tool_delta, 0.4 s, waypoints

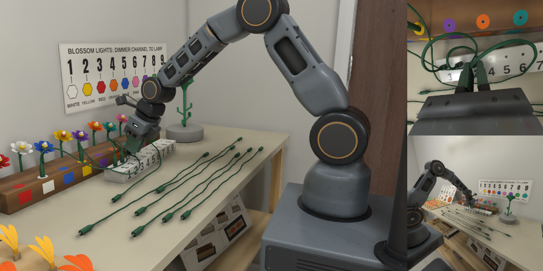R -201 291 978, -43 89 16, 35 0 94, 11. Base. Camera 366, 0 25 97, 100 0 0

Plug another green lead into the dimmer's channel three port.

R496501503500502500489
